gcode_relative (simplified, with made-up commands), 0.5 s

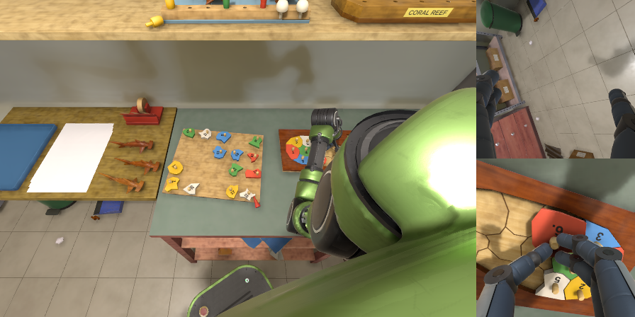R 365 -625 61, 1 4 -100, 20 98 4, 3, tips 0 -12 145, 12 10 147, -12 6 146. L 189 525 2, 59 14 -80, -72 -36 -60, 126, tips 0 75 145, 12 -74 147, -12 -74 147. Base. Head -32 56. Camera 92 -38 819, 47 -30 -83, -53 -85 0

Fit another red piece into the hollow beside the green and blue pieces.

T1 G91 G1 X0.3 Y3.2 Z-0.4 A-2.2 B-0.5 C-2.3 S0.0
